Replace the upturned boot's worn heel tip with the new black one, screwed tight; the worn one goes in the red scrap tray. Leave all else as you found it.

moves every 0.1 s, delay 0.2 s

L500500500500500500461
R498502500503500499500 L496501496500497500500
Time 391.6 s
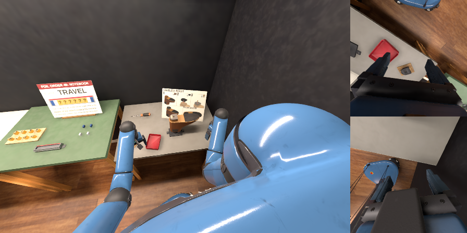C549 R567687363500600500586500551094e545654291 L437687341500600500414500449094e443643262

R496507501507500498500 L488504491500492500500
R490509498507500498500 L477508485499485500500
R483508494506500498500 L468511479499478499500
R477507490504501499500 L462513475499473499500
R475507488 L458515473499471500500
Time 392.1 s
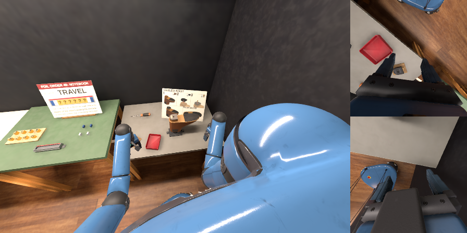C549 R563691362503600509586493551094e542655283 L428690334501600499427500431055e439646257

R476505488 L461514475499473500500
R479504489 L467512479499477500500
R484503491499501501500 L474509484499482500500
R489503493 L481507488499487500500
R494501496 L489503493499492501500
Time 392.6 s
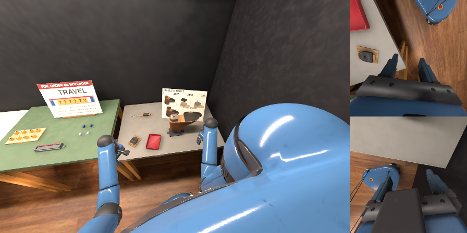C549 R551693357503599510587492549094e540656274 L408697322503600498466499406055e434649249

L496501497
hold
R500500500
hold
B501500499
B504500496
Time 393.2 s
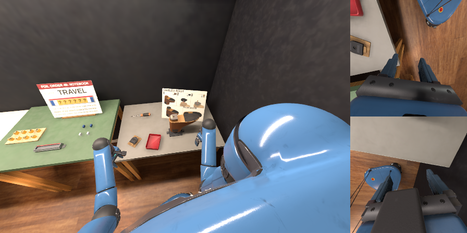C549 R549694355503599510587493549094e539656273 L405698320502600498473498404055e433649248

B508500491
B512501487
B516501483
B519500479
B522500475
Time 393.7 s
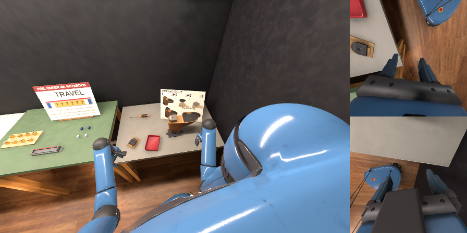C549 R549694356502599510587493549094e539656274 L405698321502600498473498404055e433649250

B525501472
B529501469
B531500466
B533500463
B535500461
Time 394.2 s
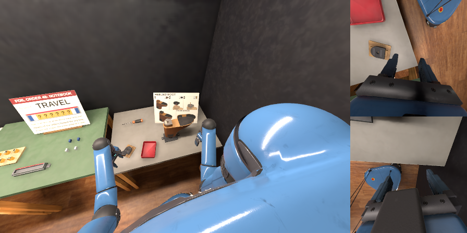C549 R549694356502599510587493549094e539656275 L405698321502600498473498404055e433649251

B537500460
B538500458
B538501457
B538501457
B538500458
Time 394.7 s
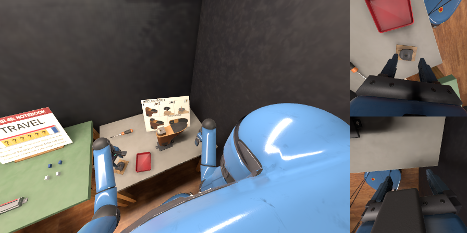C549 R549694356503599510587493549094e539656274 L405698320502600498473498404055e433649251

B538500458
B538500459
B537500460
B534500462
B532501464
